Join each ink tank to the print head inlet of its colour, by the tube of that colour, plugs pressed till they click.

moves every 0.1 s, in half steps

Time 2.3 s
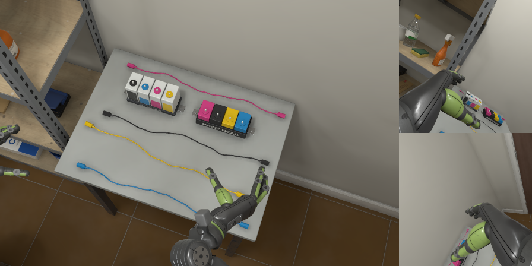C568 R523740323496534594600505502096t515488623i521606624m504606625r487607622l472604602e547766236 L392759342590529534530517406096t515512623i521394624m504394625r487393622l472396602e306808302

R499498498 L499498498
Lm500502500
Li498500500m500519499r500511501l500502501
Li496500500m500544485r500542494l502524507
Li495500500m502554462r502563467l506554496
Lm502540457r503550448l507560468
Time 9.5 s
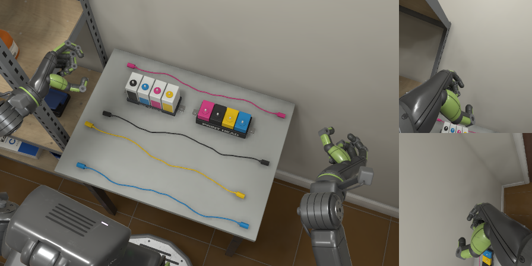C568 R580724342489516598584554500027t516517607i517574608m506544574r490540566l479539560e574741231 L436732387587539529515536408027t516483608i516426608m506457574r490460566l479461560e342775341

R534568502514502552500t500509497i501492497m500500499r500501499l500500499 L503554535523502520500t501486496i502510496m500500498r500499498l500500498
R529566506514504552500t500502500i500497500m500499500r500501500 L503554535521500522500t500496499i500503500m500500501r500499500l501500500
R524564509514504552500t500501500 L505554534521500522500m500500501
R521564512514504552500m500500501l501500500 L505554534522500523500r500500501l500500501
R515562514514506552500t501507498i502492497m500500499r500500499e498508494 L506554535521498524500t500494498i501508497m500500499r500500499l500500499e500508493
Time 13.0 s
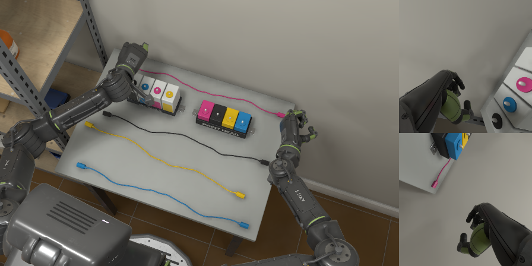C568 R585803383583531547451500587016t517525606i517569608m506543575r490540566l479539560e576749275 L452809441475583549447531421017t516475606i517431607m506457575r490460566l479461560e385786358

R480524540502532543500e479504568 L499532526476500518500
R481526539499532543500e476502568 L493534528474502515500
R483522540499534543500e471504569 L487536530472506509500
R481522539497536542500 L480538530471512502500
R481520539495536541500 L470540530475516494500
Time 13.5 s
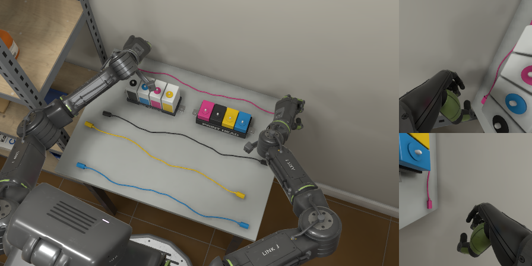C568 R580813394574565520485486598016t517525606i517569608m506543575r490540566l479539560e569751293 L450820448467590528441504419017t516475606i517431607m506457575r490460566l479461560e395779363

R483522538494536539500 L466542528480516487500
R485524536493536540500 L467542522485514486500
R486530535491536539500 L472540516489512488500
R488544534493536538500 L483536510494510492500
R489556528494530532500 L489532506496506495500
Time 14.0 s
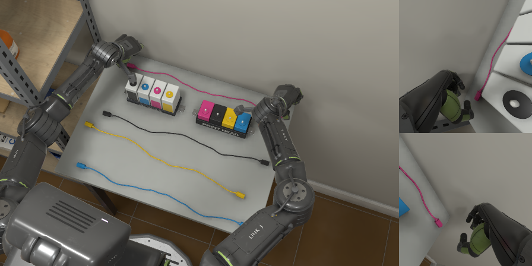C568 R575823403546588493524495597016t517525606i517569608m506543575r490540566l479539560e556755310 L443832454480596519432500427017t516475606i517431607m506457575r490460566l479461560e397778363

R492562516496520521500 L494526499
R496558505500510510500 L498518497
R500542500 L499510496
R500522497 L499504496
R499506496
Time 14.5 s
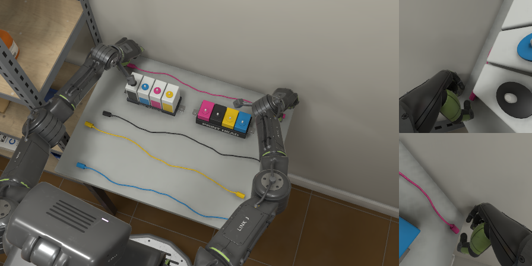C568 R574837406536593487533500594016t517525606i517569608m506543575r490540566l479539560e546763317 L443838455481596518431500428017t516475606i517431607m506457575r490460566l479461560e399778363

R499500496 L499498496
hold
hold
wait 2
R499494496 L498494494
R498492494 L497494492
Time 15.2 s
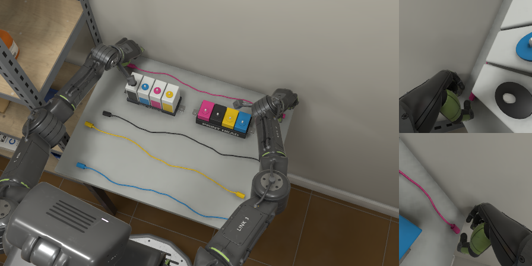C568 R574837406536592488533500594016t517525606i517569608m506543575r490540566l479539560e547764316 L443837454481596518431500428017t516475606i517431607m506457575r490460566l479461560e399779363

L497496492
hold
hold
R496516495499500498500 L500510500502498499500
R495536494498500497500 L501526502
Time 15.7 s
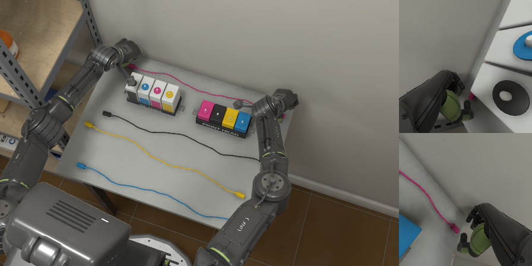C568 R574838405537592487533500594016t517525606i517569608m506543575r490540566l479539560e546764317 L443838454481596519431500427017t516475606i517431607m506457575r490460566l479461560e399779363

R495542494498500497500 L500532500502498499500
R498534497 L500526500502498499500
R499522496 L499518498
R498510494 L499506496
L498500494
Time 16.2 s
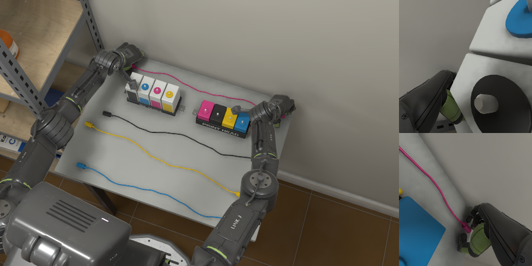C568 R574847405538592486533501594016t517525606i517569608m506543575r490540566l479539560e541770319 L443845455481596519432501426017t516475606i517431607m506457575r490460566l479461560e405779362

hold
hold
R498498497
hold
Li499499501
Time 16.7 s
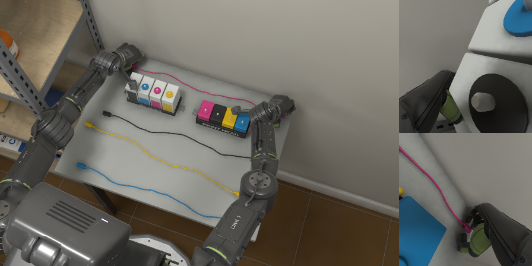C568 R574847405538592486533500594016t517525606i517569607m506543575r490540566l479539560e540770319 L443846455481596519432501426017t516475606i517431607m506457575r490460566l479461560e405779362

Rt501505500i501495500 Lt501495500i500504501
hold
Li501505500
Rt500502500i500496501 Li501505500
Ri500496501 Lt500499500i500505500
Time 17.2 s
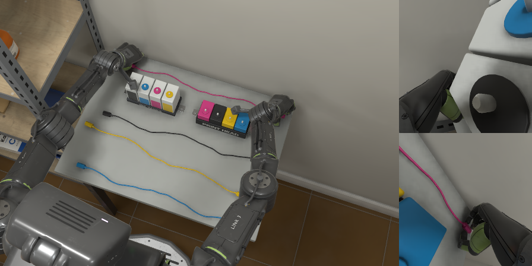C568 R573847405538592486533500594008t518530607i518563608m506543575r490540566l479539560e540770319 L443846455481596519432501426009t517470606i518437608m506457574r490460566l479461560e405779362

Rt500502500i500495501 Lt500499500i500505500
Rt500503500i501495500 Lt500497500i500505500
Rt500503500i501495500 Lt500497500i500505500
Ri500499500 Lt500499499i500502499
Rt501504497i501495497m500500499r500501499l500500499 Lt501492496i501507496m500500497r500500497l500500498
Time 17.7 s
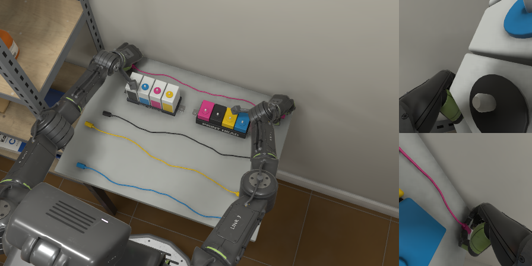C568 R573847405538592486533500594003t517533607i518559608m506543574r490540566l479539560e540770319 L443846455481596519432501426005t517469606i518441607m506457574r490460566l479461560e405779362

Rt501511494i502489494m500500497r500500497l500500497 Lt502486492i503512492l501500497
Rt502515491i503485490l501500497 Lm500500497r500500497
Ri503485491m500500497r500500497 Lt501491497i501509497m500500497r500500497l501499497
Rt502515492i503484491m500500497r500500497l501501498 Lt502494498i499507498m500500497r500500497
Rt501513493i503485492m500500497r500500497l500500498 Lt502495498i499506498m500500497r500500497l500500498
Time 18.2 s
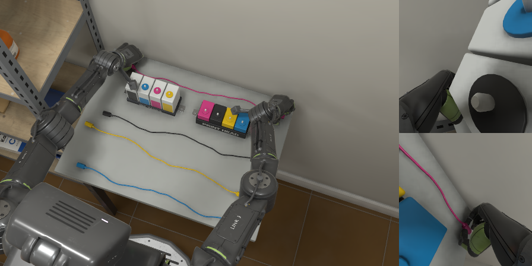C568 R573847405538592486533500594002t519534605i518559607m506543570r490540561l479540556e540770319 L443846455481596519432501426002t517466606i519442607m506457569r490460561l479460555e405779362

Rt500511495i502487494m500500497r500500497l500500498 Lt502494497m500500497r500500497l500500498
Rt500513494i503486493m500500497r500500497l500500498 Lm500500497l500500498
Rt500514492i503485491m500500497l500501498 Li500507497m500500497r500499497l500499498
Rt501515492i504484490m500500497r500501498l500501498 Lm500500497l500499498
Rm500500497l500501498 Lm500499498
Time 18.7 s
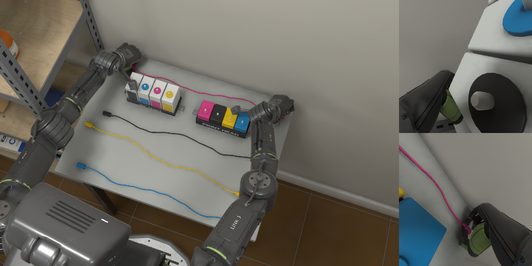C568 R573847405538592486533500594002t518534606i518558608m506543565r491540558l479540552e540770319 L443846455481596519432501426003t518466606i518442607m506457564r491459557l479459552e405779362

Rm500501498r499501499 L499496496r499499499l500499499
R499488496r499501499l500501499 L499484496502500503500
R499472496 L501466494503498508500
R499442496t501512494i503487492m500501499r500501499l500501499e530462497 L502436493505500516500m500499499r500499499
R498416494t500507497i502491495r500501499 L504406492508500524500
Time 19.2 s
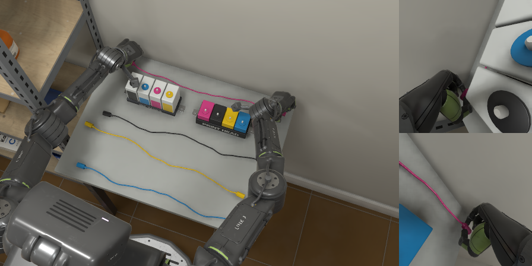C568 R574839405538591486533500594002t518534606i518558608m506545563r490542556l478542551e545765317 L443836455472594522432497426003t518466606i518442607m506455563r490458556l478458551e401779363

R498398494 L503388488512498529500t501492496i501508496r500499499
R498392494t500509496i502489494r500501499 L500386480511496532500t501491495i502510495e488464517
R491392484t500511494i502487492r500501500 L495396459514490532500t501489494i502511494
R480398470501498502500t501513493i503486491e542442469 L487412435518484531500t502487493i503513493
R468418447500496503500t501514492i501485490 L477440410520476527500t502486492i503514492
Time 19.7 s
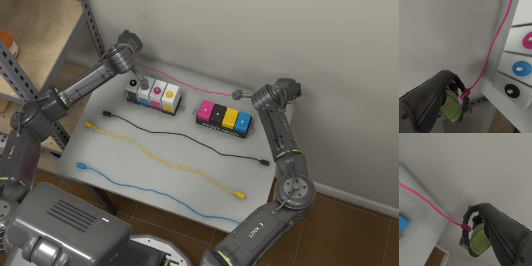C568 R571811401538592488532499595002t516535605i522558608m506545562r490543556l478542550e557749310 L441808444445578530442490419003t517466606i518442607m506455563r490457556l478458551e392774365

R457444422500496503500t503514493i498485490 L470468393523470520500t502485492
R449472408500496503500 L466494388520470513500
R447496405500494503500 L464510387516472508500e472530479
R446518408500494503500 L462524391510478500500e466532475
R449536408 L460536395504482492500e459538468
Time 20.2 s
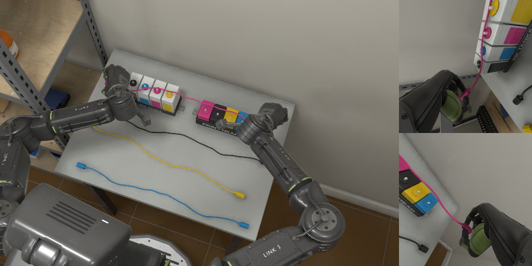C568 R557808376537593491527499596002t517535605i519558608m506545562r490543556l478542550e570744293 L431809414433569527463500407003t517466606i518442607m506455563r490457556l478458551e382782360

R457554412497498502500 L456550401495488484500e446542461
R465564419 L457558405490494477500e434538452
R469576428i503485490 L456566408490496473500e425534443
R475584436t503509496i502489493 L457568412489498468500e419524438
R481588444t502505499i501493496r500501499 L460572420486500468500t503486493l500500499
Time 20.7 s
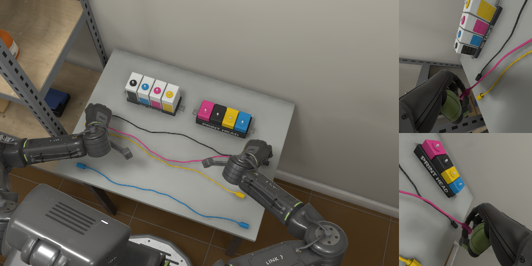C568 R549828356536593490527500596002t518534606i519558608m506545562r490543556l478542550e573753284 L420827389451585518468502405003t517466606i518442607m506455563r490457556l478458551e362791346

R484584455 L465576429485500466500t502491495i502510495
R488574471t501506498e492532503 L475572449487500470500t501495497i501506497r500499499
R495562486e490526510 L486564471491500474500r500499500
R498544497e493520508 L494548489493500480500
R499528498e495516504 L498530497496500488500
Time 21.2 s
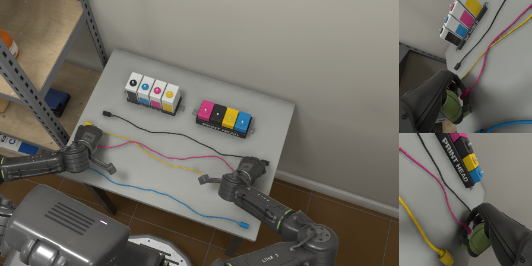C568 R547845351536593490527500596003t518533606i518558608m506545562r490544555l478542550e571761284 L416844379473596510468501405003t518466606i518441607m506455563r490457556l478458550e347791333

R499510498e498506501 L499514498498500494500
hold
hold
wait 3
R500498500 L500498500
R501500502 L501500502
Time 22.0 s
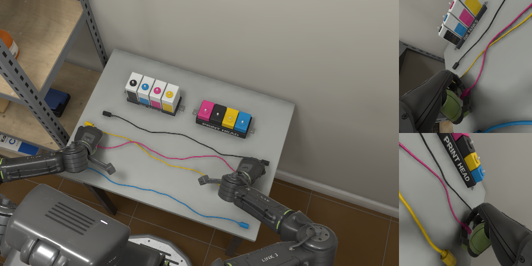C568 R547846351536593490527500596003t518533606i518558608m506545562r490544555l478542550e571762284 L416846379474596509468500405003t518466606i518441607m506455563r490457556l478458550e346791332

hold
hold
L502498499t501495498i501506497
R497498500t500503499i500497499 Lt500498499i500503499
Rt500499500i500501500 L502498499t500501500i500499500
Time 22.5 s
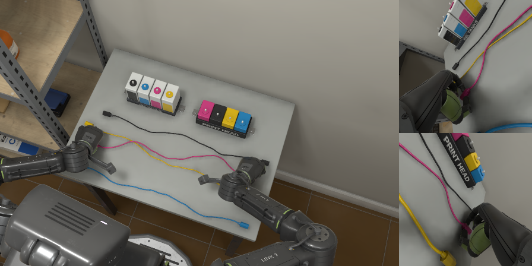C568 R547846351536593490527500596003t518533607i518559608m506545562r490544555l478542550e571762284 L416846380474596509468500405004t518467606i518441607m506455563r490457556l478458550e346791332

R499494498t500497500i500503500 L500494497t500503500i500497500
R500484497t500495501i499504500 L499482498t500505500i499496500
R500470497t499488499i498514499m500499504r500498504l500498503 L497466502501500502500t499511499i498488499m500501504r500502504l500501503
R498450497498500491500t499491499i499512499m500498507r500499503l500499503 L495446514506502511500t499510500i499489500m500502507r500501503
R498436497494500479500t499495499i499507499m500499508r500498506l501498506 L493434528510504523500t499506500i499493500m500502507r500502507l501502506
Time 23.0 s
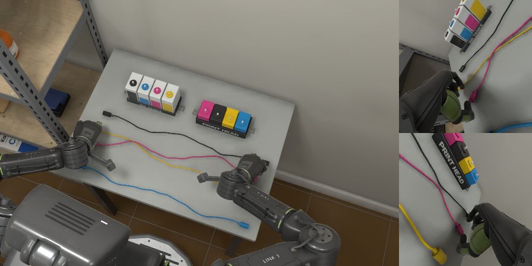C568 R547838351540591489527500596021t517522606i517572607m506543568r490542558l478541553e571760284 L415837382469594512467501406021t517478606i517429607m506457568r490458559l478459553e347789334

R494448499490502467500i500501500m500500506r500499503l501499503e485484546 L491448542515506534500m500500506r500501504l501501503
R494470502487504460500m500500505e469498568 L491470552518508544500m500500505r500500504
R494482502488506457500m500500503r500498503l500500502e463510567 L491484552519508546500r500500502l500500502
R496490501489504461500e460516560 L492490546518508541500m500500502r500500502
R496510498490502470500r500499503e463520547 L496508531513508535500r500500502
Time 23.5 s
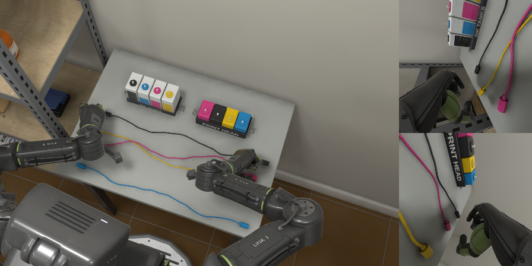C568 R547831351568570478530500595021t517522606i517572607m506543574r490539564l478540557e564760298 L412830396438573529460502409022t517479606i517428607m506457574r490459564l478461558e357790343

R498528497493502478500l500500502 L498526517509506526500r500501502l500500502
R499528498498502487500r500501502 L499528508508504514500
R500520500 L500522500505502506500l501500501
R499510498499500498500 L500510497
hold
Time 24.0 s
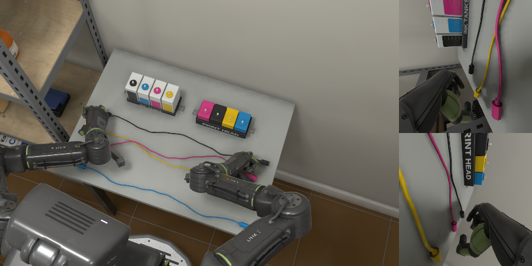C568 R547837351574563476531500595021t517522606i517572607m506543574r490540566l478540559e559765304 L412836398431564533457501410022t517479606i517428607m506457574r490460566l479461559e360792343

R500498497 L499498498
hold
hold
hold
R503514500501516502500t500505500i500495500 L499516498501500502500t501495500i501505500
R506530501501532502500 L499532498501500504500e510506500
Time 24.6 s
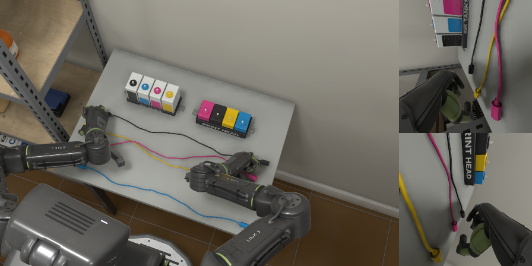C568 R547838351572563472536500593019t517523606i517571607m506543574r490540566l478540559e558766304 L411837398431564533457501410020t517478606i517429607m506457574r490460566l479461559e361793343

R504534499500528500500i500495500 L499536498501500504500i500505500
R503528500502518499500i500495500 L500530500i500505500
R502518499502510499500t500501500i500495500 L499522498t500499500i500505500
R500510497t500502500i500495500 L498510497t500498500i501505500
Rt501503500i501495500 Lt500497500i501505500
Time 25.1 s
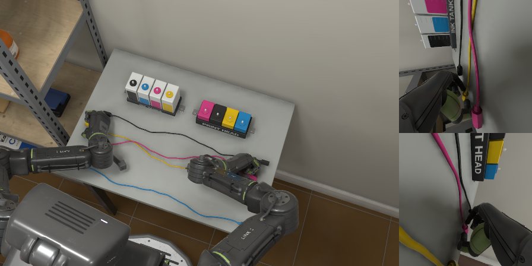C568 R548845351567563461550500586011t517527606i518563608m506543574r490540566l478540559e553772306 L411845398430563534457501410011t517473606i518437608m506457574r490460566l479461559e362795342

Rt501504500i501495500 Lt500496500i500505500
Rt500504500i500495500 Lt500496500i500505500
Rt500504500 Lt500496500
Rt500501500i500499500 Li500501500
Rt501505497i501494496m500500499r500500499l501500499 Lt501496498i501505497m500500499r500500499l500500499
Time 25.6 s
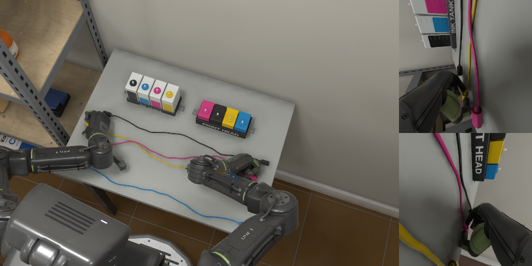C568 R548845351567563461550500587004t517532607i518558608m506543574r490540566l478540559e553772306 L411845398430563534457501410004t517468606i518441608m506457574r490460566l479461559e362795342

R502496499t502511494i503488493m500500497r500500497l501500498 L500496497t502490494i503511493m500500497r500500497l500500497
R500482500501500502500t502513494i503487492l501500497 L502482499t502488494i503514492
R495464504502500506500t501508496i501490494m500500497r500500497 L507464502499500498500t501493496i501510494m500500497r500500497l501500497
R481446522507498520500t500505497i499492495m500500497r500500497l500500498e519464498 L529440508492498483500t500496498i499507496m500500497r500500497
R466434545513494535500i501493496m500500497l500500498e523452498 L555426514488498467500m500500497r500500497l501499498
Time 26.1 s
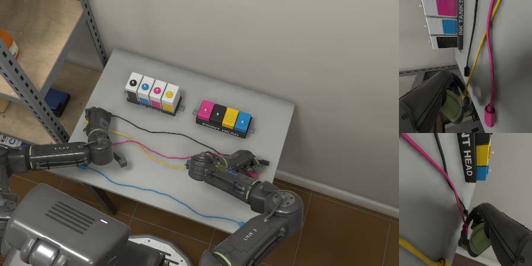C568 R546839353563569464549501587003t519533606i519558608m506543570r491540562l479540556e556768306 L414838399433567532458501409003t518467606i518442608m506457570r490460562l479460555e362793344

R457436557517492542500m500500497r500500497l500501498 L573424521483498458500m500500497r500500497l500500498
R454446562519492548500m500500497l500501498 L581432522481498452500m500500497r500500497l500500498
R453454565520492550500m500500497r500500497l500501498 L585440524479496448500e535490527
R455460563520492550500i502491495m500500497r499501498l500501498 L584446525479496448500m500500497r500499498l500499498
R455464563521492552500t500507496i502490494m500501498r499501498l500501498 L582452523480498450500t500494496i502508495
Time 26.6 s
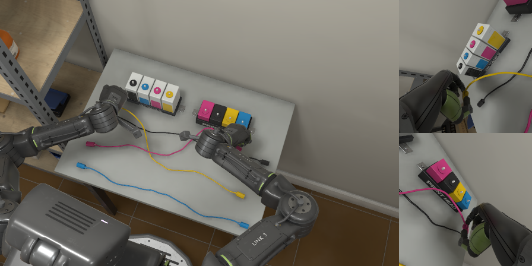C568 R532826371528594481541506591003t518533606i518559608m506544565r490540558l479541553e561760303 L438821404470594515461503408003t518467606i518442608m506457566r491460558l479460552e371790351

R455468563521492552500t500509495i502488493m500501498 L581458522482498449500m500499498
R453474565520492550500t500511494i503487492m500501499r500501499 L582462523482498449500t499495497i501508496r499499499l500499499
R455480563520492550500t500512493i503485491e497510500 L584468522479498448500t499494496i501509495m500499499
R455486563521492552500t501514492i504484490r500502499e494514502 L584472522479498448500t500492495i502511494r499499499
R455490563521492552500 L581478522482498449500t501490494i503513492r500499499
